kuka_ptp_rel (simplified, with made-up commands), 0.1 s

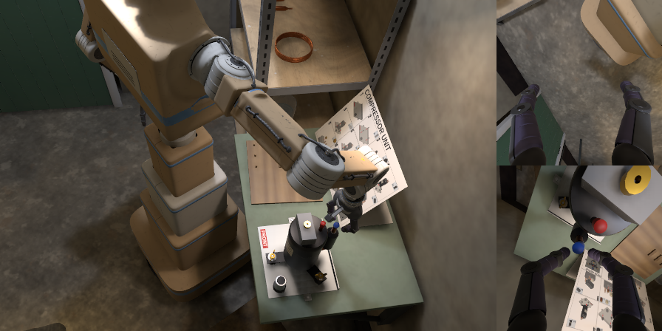R joints 66 93 -98 96 -58 -2 1, 198 -592 1038, 0 0 -100, -2 100 0, 28, tips 0 -23 146, 0 22 147. L joints -31 4 8 65 -5 -31 45, 40 356 727, 7 6 -100, -69 -72 -9, 126, tips 0 74 146, 0 -73 147. Torso joints 745. Base. Camera -377 -858 2181, 35 42 -84, 81 -59 4

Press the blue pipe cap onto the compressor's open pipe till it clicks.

R: PTP_REL {A1 -0.17, A2 0.46, A3 -0.09, A4 0.34, A5 0.25, A6 -0.01, A7 -0.14}
R: GRIP(28.5)
